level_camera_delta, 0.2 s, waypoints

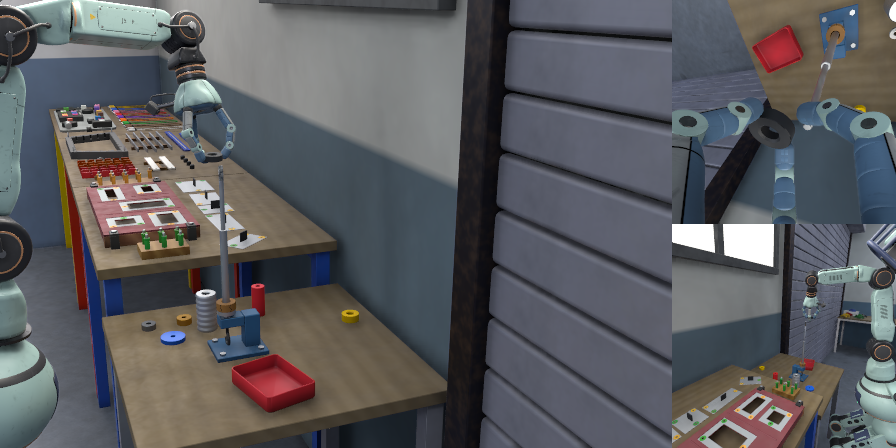R -255 311 1493, 22 93 -29, 41 18 89, 36, tips 0 -28 147, 18 10 145, -26 15 147. Base. Camera 753, 0 29 96, 100 0 0

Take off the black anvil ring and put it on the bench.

R490539470504501504485t500505498i501500500m506493497 B500500500
